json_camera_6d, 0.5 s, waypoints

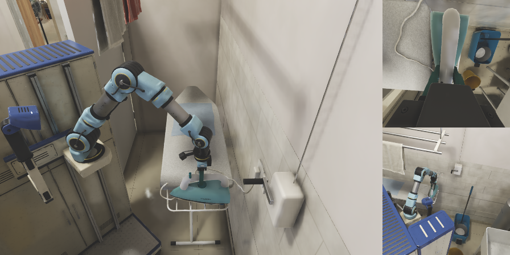R 44 235 1113, 0 81 59, 2 59 -81, 29. Camera 1846, -1 -81 -59
{"arm": {"position": [0.044, 0.235, 1.113], "rotation": [1.000, -0.008, 0.013, 0.015, 0.591, -0.807], "gripper": 0.029}}

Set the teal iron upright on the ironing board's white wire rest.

{"arm": {"position": [0.043, 0.256, 1.129], "rotation": [1.000, -0.007, 0.013, 0.015, 0.592, -0.806], "gripper": 0.000}}
